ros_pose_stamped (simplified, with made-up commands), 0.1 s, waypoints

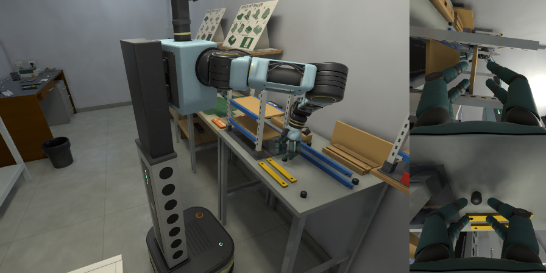R 394 -243 819, -25 5 -97, -19 -98 0, 33, tips 19 -25 131, 19 24 131, -19 23 131, -19 -24 131. L 444 159 985, 16 -99 -4, 10 -2 99, 30, tips 18 23 131, 19 -24 131, -19 -23 131, -19 23 131. Base. Camera -310 -765 1350, 44 77 -47, 86 -51 -3
right_pose: {position: {x: 0.3941, y: -0.2426, z: 0.8186}, orientation: {x: -0.987, y: 0.096, z: 0.129, w: 0.014}}
right_gripper: {position: 0.0327}
right_thumb: {thumb_x: 0.0189, thumb_y: -0.0246, thumb_z: 0.1312}
right_index: {index_x: 0.0186, index_y: 0.0243, index_z: 0.1313}
right_middle: {middle_x: -0.0186, middle_y: 0.0233, middle_z: 0.1311}
right_ring: {ring_x: -0.0186, ring_y: -0.0237, ring_z: 0.1310}
left_pose: {position: {x: 0.4436, y: 0.1593, z: 0.9854}, orientation: {x: 0.714, y: 0.092, z: 0.023, w: 0.694}}
left_gripper: {position: 0.0301}
left_thumb: {thumb_x: 0.0183, thumb_y: 0.0226, thumb_z: 0.1314}
left_index: {index_x: 0.0186, index_y: -0.0236, index_z: 0.1311}
left_middle: {middle_x: -0.0186, middle_y: -0.0229, middle_z: 0.1308}
left_ring: {ring_x: -0.0186, ring_y: 0.0232, ring_z: 0.1308}
base: {forward: 0.0000, left: 0.0000, turn_left: 0.000}

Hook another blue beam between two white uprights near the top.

right_pose: {position: {x: 0.4300, y: -0.2576, z: 0.8394}, orientation: {x: -0.965, y: 0.239, z: 0.107, w: 0.011}}
right_gripper: {position: 0.0340}
right_thumb: {thumb_x: 0.0188, thumb_y: -0.0254, thumb_z: 0.1313}
right_index: {index_x: 0.0186, index_y: 0.0248, index_z: 0.1310}
right_middle: {middle_x: -0.0186, middle_y: 0.0248, middle_z: 0.1316}
right_ring: {ring_x: -0.0186, ring_y: -0.0248, ring_z: 0.1312}
left_pose: {position: {x: 0.4442, y: 0.1642, z: 1.0221}, orientation: {x: 0.731, y: 0.216, z: -0.104, w: 0.639}}
left_gripper: {position: 0.0302}
left_thumb: {thumb_x: 0.0183, thumb_y: 0.0226, thumb_z: 0.1315}
left_index: {index_x: 0.0186, index_y: -0.0235, index_z: 0.1310}
left_middle: {middle_x: -0.0186, middle_y: -0.0228, middle_z: 0.1309}
left_ring: {ring_x: -0.0186, ring_y: 0.0237, ring_z: 0.1308}
base: {forward: 0.0001, left: 0.0005, turn_left: 0.000}
